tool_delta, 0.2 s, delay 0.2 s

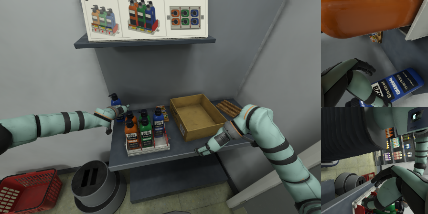R 173 435 253, -27 89 36, -80 0 -60, 40, tips 13 13 105, 18 66 105, 4 66 105. L -227 489 516, -45 59 67, -83 0 -56, 72, tips 12 4 104, 18 -82 105, 3 -82 105. Base. Head -11 38. Camera 1437, 1 67 75, 100 -1 0

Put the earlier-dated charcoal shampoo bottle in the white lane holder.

R500500500500500500499t500500500i500500500m500500500 L502499523504498503499t500499500i500500500m500500500 B500500500
